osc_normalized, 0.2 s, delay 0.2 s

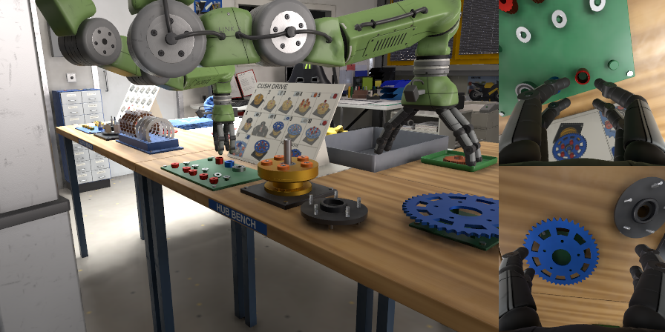R 506 -413 1002, 0 -1 -100, 0 100 -1, 126, tips 18 -85 140, 18 85 140, -18 85 140, -18 -85 140. L 625 289 908, -1 1 -100, 50 86 0, 36, tips 18 26 147, 18 -26 147, -18 -26 147, -18 26 147. Base. Camera -272 -695 1183, 70 67 -25, 69 -72 -3

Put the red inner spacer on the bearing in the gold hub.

[0.000, 0.000, 0.000, 0.000, 0.000, 0.000, -1.00, 0.000, 0.000, 0.000, 0.000, 0.000, 0.000, 0.000, 0.000, 0.000, 0.000, 0.000, 0.000, 0.001, 0.000, -0.072, 0.000, 0.000, 0.000, 0.43, 0.000, 0.000, 0.000, 0.000, 0.000, 0.000, 0.000, 0.000, 0.000, 0.000, 0.000, 0.000, 0.000, 0.000, 0.000]
